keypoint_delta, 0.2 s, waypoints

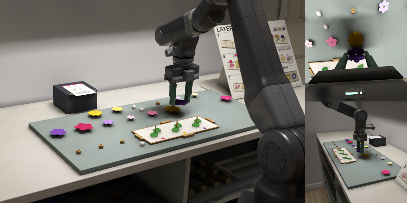R 119 524 1486, 0 100 0, 82 0 57, 52. Base. Camera 597, 2 34 94, 100 -5 0

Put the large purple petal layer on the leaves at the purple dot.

R527500461504500502497500496 B500500500
